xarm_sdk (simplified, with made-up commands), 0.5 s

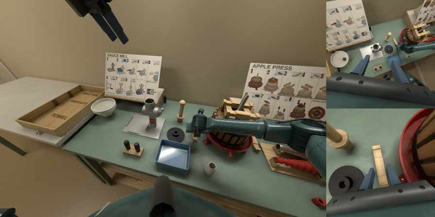R 532 -193 42, 48 -18 -86, -17 -98 11, 35. L 502 136 522, 35 -35 -87, -71 -70 0, 60. Base. Head 0 40. Camera 115 0 564, 77 0 -64, 0 -100 0
right.set_servo_cartesian([531.7, -192.8, 42.4, 172.6, -29.7, -5.9])
right.set_gripper_position(272)
left.set_servo_cartesian([502.3, 136.2, 522.2, -179.7, -29.8, -45.5])
left.set_gripper_position(466)
base.move(0.0, 0.0, 0.0)
head.move(-0.1, 39.5)

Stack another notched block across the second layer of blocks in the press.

right.set_servo_cartesian([535.7, -193.3, 21.4, 172.6, -29.8, -5.9])
left.set_servo_cartesian([502.3, 136.2, 522.3, -179.7, -29.8, -45.5])
head.move(-0.2, 39.5)
